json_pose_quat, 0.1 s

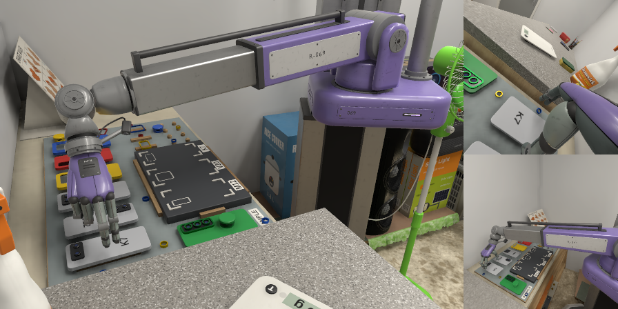R 529 -547 81, 0 0 -100, 87 49 0, 84, tips 15 -2 122, 24 97 121, 6 98 123, -9 32 79, -18 32 71. Base. Camera 1094 -257 526, -89 -8 -45, -9 100 0
{"arm": {"position": [0.529, -0.547, 0.081], "rotation": [0.002, 0.507, 0.862, 0.001], "gripper": 0.084, "thumb": [0.015, -0.002, 0.122], "index": [0.024, 0.097, 0.121], "middle": [0.006, 0.098, 0.123], "ring": [-0.009, 0.032, 0.079], "little": [-0.018, 0.032, 0.071]}, "base": [0.000, 0.000, 0.000]}

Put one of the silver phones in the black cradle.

{"arm": {"position": [0.531, -0.549, 0.067], "rotation": [0.005, 0.503, 0.864, 0.000], "index": [0.024, 0.096, 0.121], "middle": [0.006, 0.097, 0.123], "little": [-0.018, 0.033, 0.071]}}
